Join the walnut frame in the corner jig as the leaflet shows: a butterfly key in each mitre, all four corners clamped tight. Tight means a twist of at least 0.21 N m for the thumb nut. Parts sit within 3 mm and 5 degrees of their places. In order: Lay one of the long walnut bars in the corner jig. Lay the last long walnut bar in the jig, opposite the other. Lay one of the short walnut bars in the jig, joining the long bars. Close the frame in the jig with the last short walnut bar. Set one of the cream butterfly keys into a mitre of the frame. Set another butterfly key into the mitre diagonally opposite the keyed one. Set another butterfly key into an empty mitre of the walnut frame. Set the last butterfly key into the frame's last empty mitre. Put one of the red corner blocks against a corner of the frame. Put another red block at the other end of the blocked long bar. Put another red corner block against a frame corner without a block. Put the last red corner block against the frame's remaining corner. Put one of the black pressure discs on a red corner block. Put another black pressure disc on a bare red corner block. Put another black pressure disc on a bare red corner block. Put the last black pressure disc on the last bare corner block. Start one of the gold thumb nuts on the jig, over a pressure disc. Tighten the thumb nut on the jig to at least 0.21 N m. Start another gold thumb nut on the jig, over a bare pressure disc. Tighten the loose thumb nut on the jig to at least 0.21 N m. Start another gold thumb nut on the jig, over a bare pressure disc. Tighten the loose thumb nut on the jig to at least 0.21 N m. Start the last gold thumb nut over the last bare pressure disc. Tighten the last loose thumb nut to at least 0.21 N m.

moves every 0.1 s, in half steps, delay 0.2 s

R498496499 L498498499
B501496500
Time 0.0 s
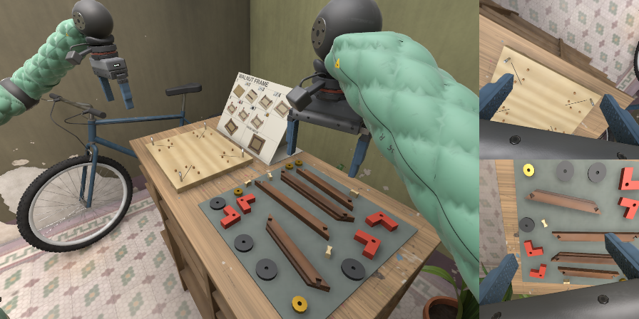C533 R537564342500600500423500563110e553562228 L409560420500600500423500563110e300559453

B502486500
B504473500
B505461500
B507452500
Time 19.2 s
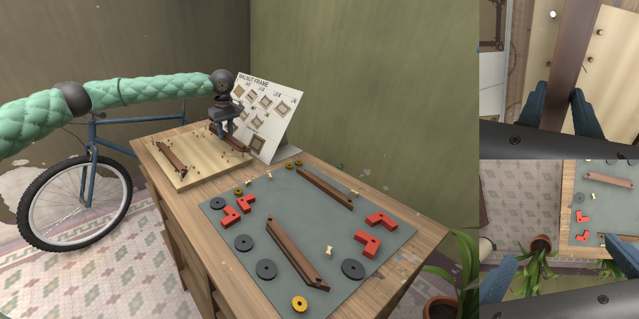C533 R581514312500600500423500564110e577515198 L484610459500600500417500444031e359559436

L485498514e506496500
L474500532e500500500
L459502555500498500500e492504500
L452508565e487508499
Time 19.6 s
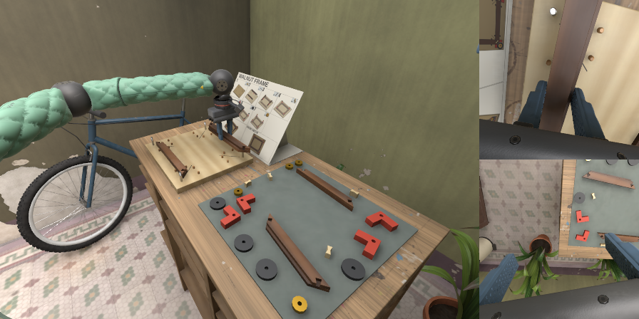C533 R581514312500600500423500564110e577515199 L482611461500600500417500444031e356558436

L456518558e489518499
L471528537e498520499
L486534516502500499500
L495534504
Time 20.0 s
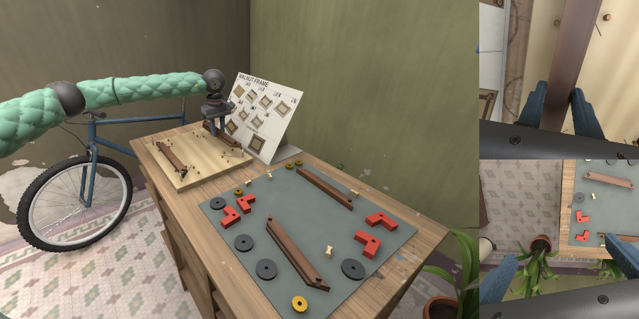C533 R581514312500600500423500564110e577514198 L474614473500600500418500443031e352560435

L498524499
L498514499
L498510499
L498512499
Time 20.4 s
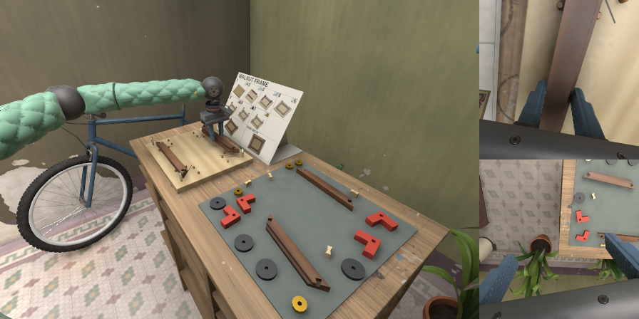C533 R581514312500600500423500564110e577514198 L473620474500600500418500443031e351562435

L498510499
L498510499
hold
hold
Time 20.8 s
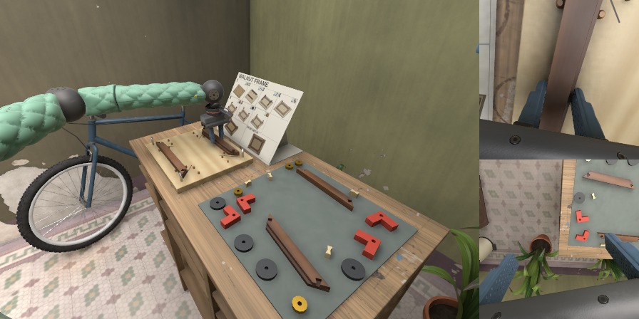C533 R581514312500600500423500564110e577514198 L473623474500600500418500443031e351564435

hold
L498498499500500500515
L498498499500500500509
hold
hold
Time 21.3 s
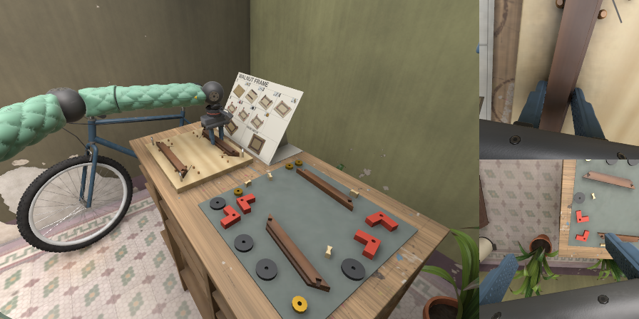C533 R581514312500600500423500564110e577514198 L473624474500600500418500443034e352564435

L498486501
L498466501
L503450495
L511444487
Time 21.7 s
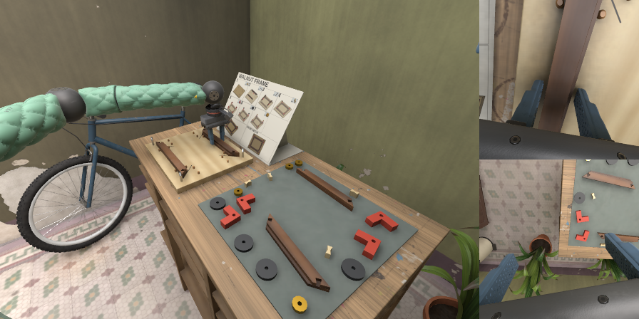C533 R581514312500600500423500564110e577514198 L473621474500600500418500443040e352563435

L533452468500500500505
L563464443
L588482422500502500500
L598494413e596500496
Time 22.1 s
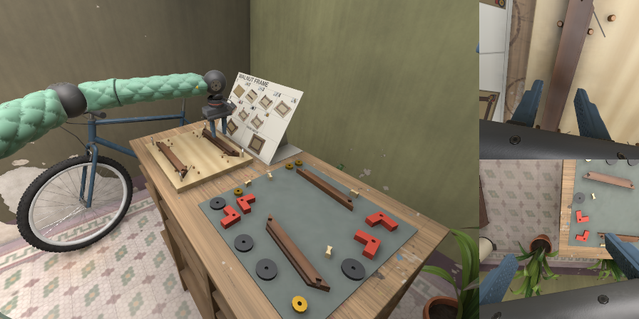C533 R581514312500600500423500564110e577514198 L481612467500600500418500443046e357559436

L601498408500502500500e602502493
L604496403500504500500e609502489
L603496407
L607494413499502498500
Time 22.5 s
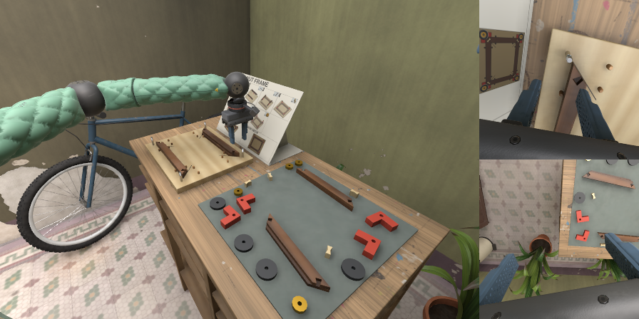C533 R581514312500600500423500564110e577515199 L502612448500600500417500445045e376558434

L612498415499502498500
L613500419500504500500
L619498421
L620496430
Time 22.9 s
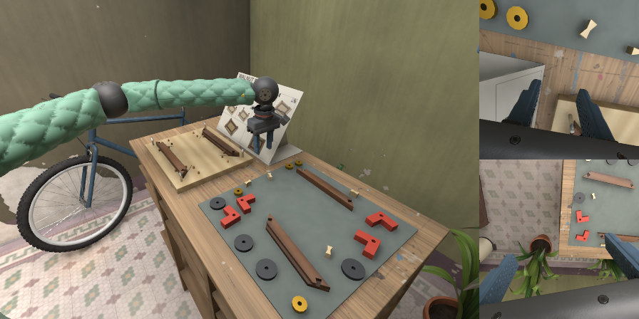C533 R581514312500600500423500564110e576515199 L526612430500600500415500447045e399559429

L616496439499502498500
L616496445
L593496462501502498500
L567496473
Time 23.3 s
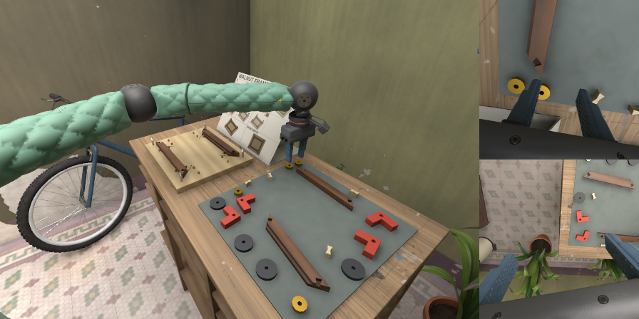C533 R581514312500600500423500564110e576515199 L551612416499600499415499448045e424559418

L536496488
hold
L498496501
hold
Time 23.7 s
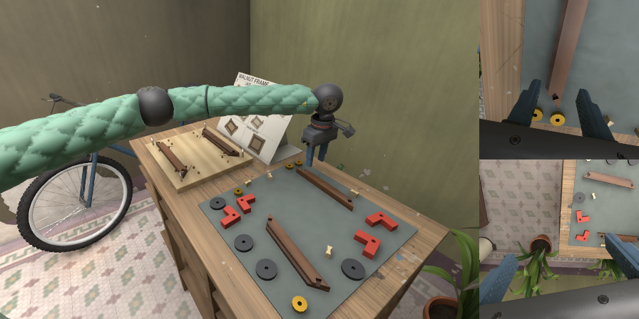C533 R581514312500600500423500564110e576515199 L562612412500600500414500448045e434558412

hold
L508506485
L516518469
L528534451
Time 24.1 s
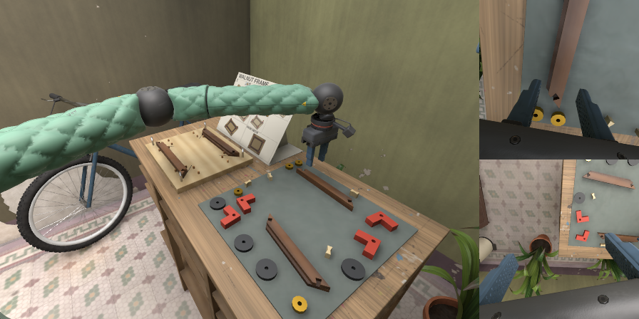C533 R581514312500600500423500564110e576515199 L562612412500600500414500448045e435558411

L531546446
L523554456
L509554479500498500500
L502542493
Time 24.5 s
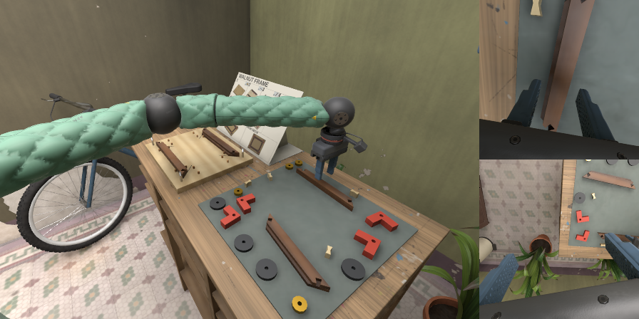C533 R581514312500600500423500564110e576515199 L568622402500600500414500448045e441563406

L498528499
L496512499
hold
hold
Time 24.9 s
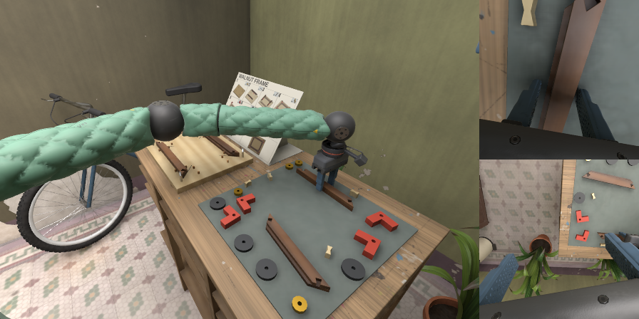C533 R581514312500600500423500564110e576515199 L569629401500600500415500448045e441567406

L498496501500500500460
L498496501500500500460
L496496501500500500460
L496496499
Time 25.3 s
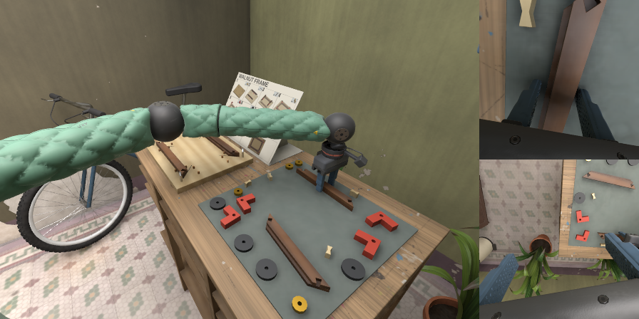C533 R581514312500600500423500564110e576515199 L569629401500600500415500448044e442567405

L496496499500500500490
L498496499499500498490
L498496499499500498490
L498498499500500500500
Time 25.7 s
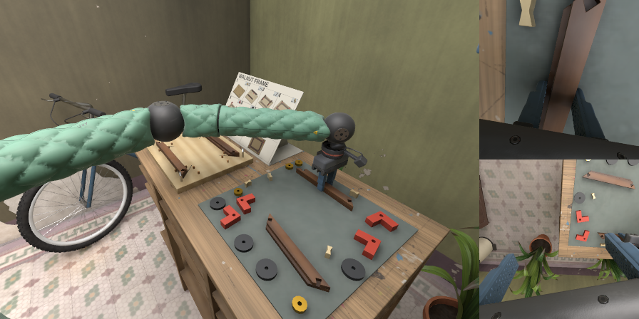C533 R581514312500600500423500564110e576515199 L569629401500600500415500448031e441567406

hold
hold
hold
hold
hold
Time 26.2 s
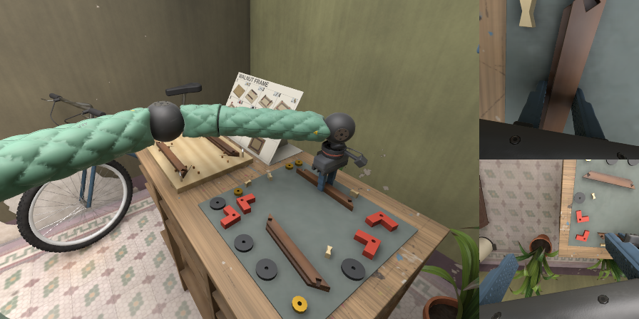C533 R581514312500600500423500564110e576515199 L569629401500600500415500448031e442567405

hold
L496480501
L492462500
L480444503
L466438505500496500500
L447438510500484500500
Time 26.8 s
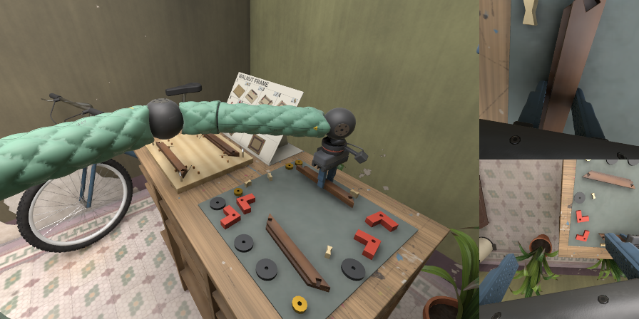C533 R581514312500600500423500564110e576515199 L567623401500600500415500448031e440564407

L428450516500472500500
L407462524498454501500
L391470526498440501500
L381480527498434501500
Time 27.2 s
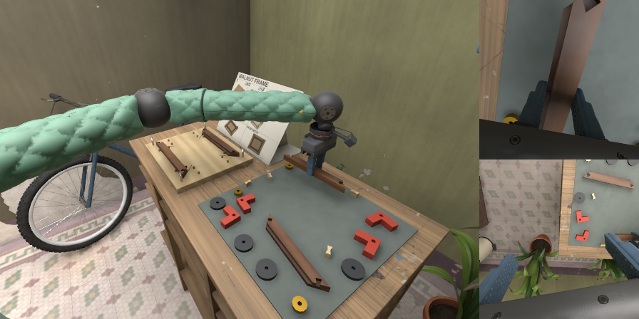C533 R581514312500600500423500564110e576515199 L553613405500600501427501431031e426559416

L371488529500430500500
L369494530498426501500
L369496530499426502500
L367496530499426502500e386506531
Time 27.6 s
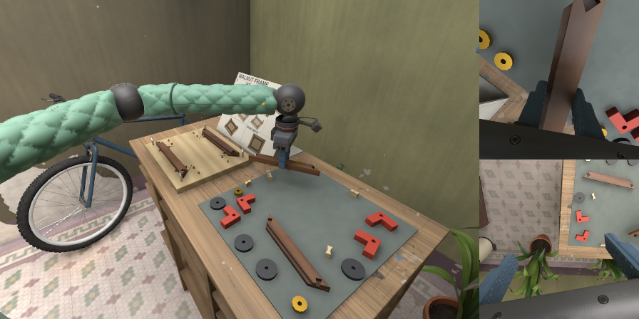C533 R581514312500600500423500564110e576515199 L528610411501600500469501405031e402559428

L367496530500426500500e387500527
Re503502512 L369498530500426500500
L371500529499430502500
L381492529498438501500
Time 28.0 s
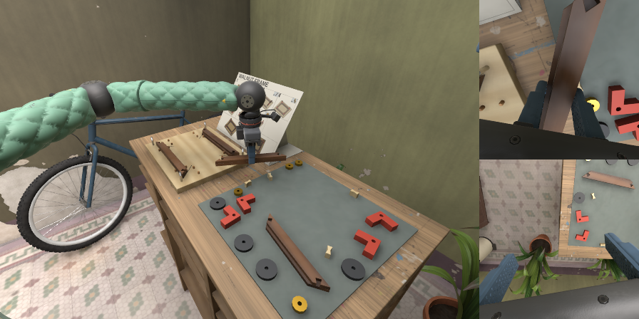C533 R581514312500600500423500564110e576515199 L501611417501600501522501403031e375559434

L392500523498450501500
L420498518499470502500
L447498512501488502500
L474498505500496500500
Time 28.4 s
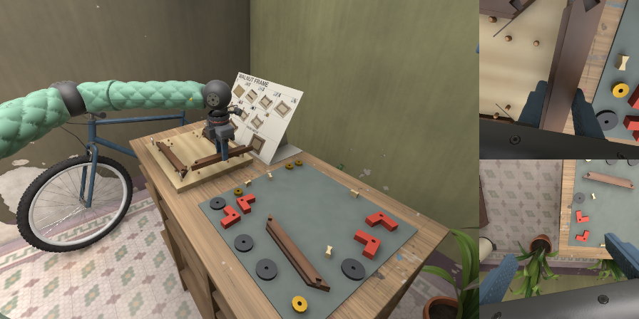C533 R581514312500600500423500564110e577515198 L479610423500600500555500417031e353559435

L490498501
hold
hold
hold
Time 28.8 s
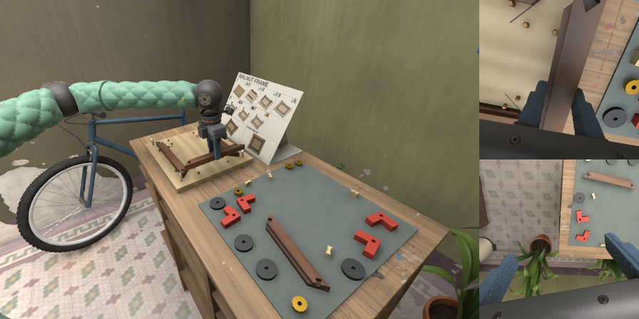C533 R581514312500600500423500564110e577515199 L476610423500600500557500418031e350559435

hold
hold
L496498501
hold
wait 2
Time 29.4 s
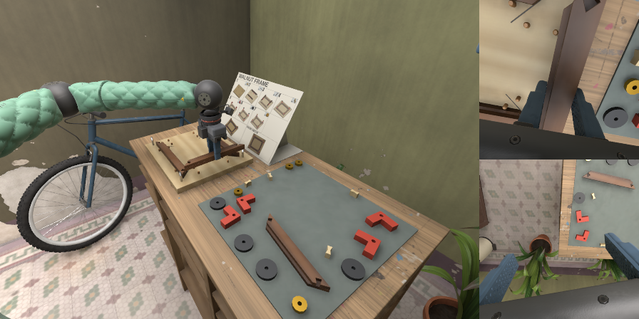C533 R581514312500600500423500564110e577515199 L476610424500600500557500418031e350559435

L489500511
L480504524
L474514534
L474524534
L483528521
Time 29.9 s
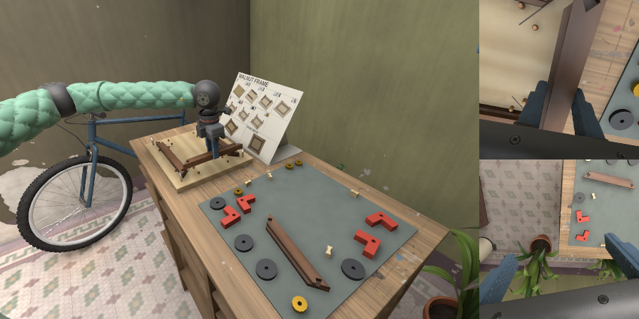C533 R581514312500600500423500564110e577515199 L473612428500600500557500418031e346560435

L494526508
L500522500
L498518499
L496510501
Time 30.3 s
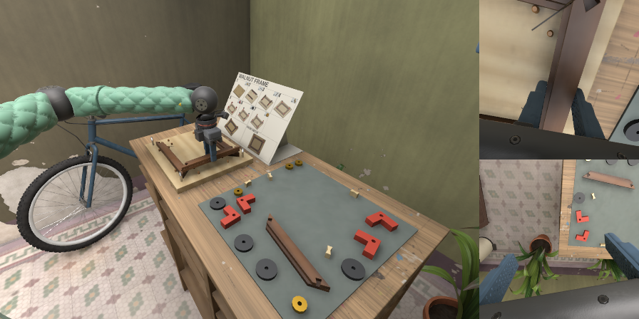C533 R581514312500600500423500564110e577515198 L472618431500600500557500418031e345563435

L493506504
L493502504
L493502504
L497502503
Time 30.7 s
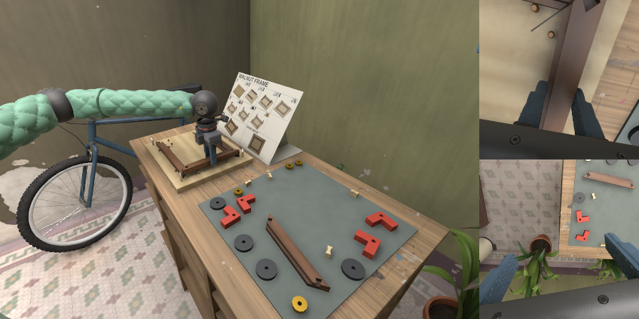C533 R581514312500600500423500564110e577515199 L471620432500600500557500418031e344564435

L498504501
L498506499
L498508499
L498510499
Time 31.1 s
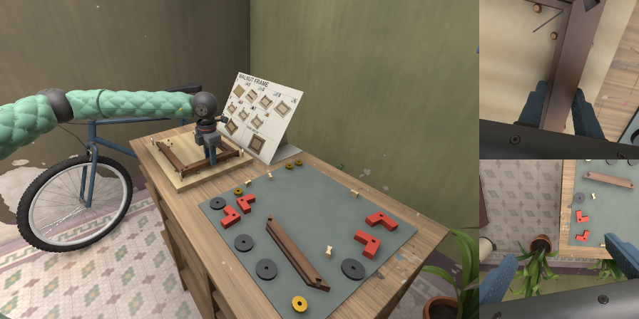C533 R581514312500600500423500564110e577515199 L471622432500600500557500418031e344564435

L498510499
hold
hold
hold
